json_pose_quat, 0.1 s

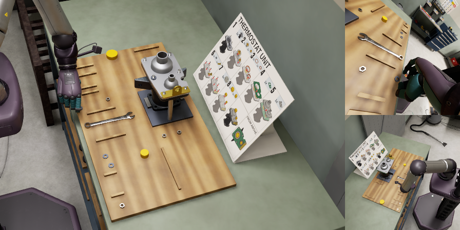R 325 122 832, 0 0 -100, -17 -99 0, 14, tips 17 26 107, 17 68 108, 6 44 74, -10 41 66, -22 39 59. Base. Camera 175 -1045 2104, 26 61 -75, 94 -35 5
{"arm": {"position": [0.325, 0.122, 0.832], "rotation": [0.001, -0.996, 0.084, 0.001], "gripper": 0.014, "thumb": [0.017, 0.026, 0.107], "index": [0.017, 0.068, 0.108], "middle": [0.006, 0.044, 0.074], "ring": [-0.010, 0.041, 0.066], "little": [-0.022, 0.039, 0.059]}, "base": [0.000, 0.000, 0.000]}

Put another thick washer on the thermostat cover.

{"arm": {"position": [0.331, 0.122, 0.820], "little": [-0.022, 0.039, 0.058]}}
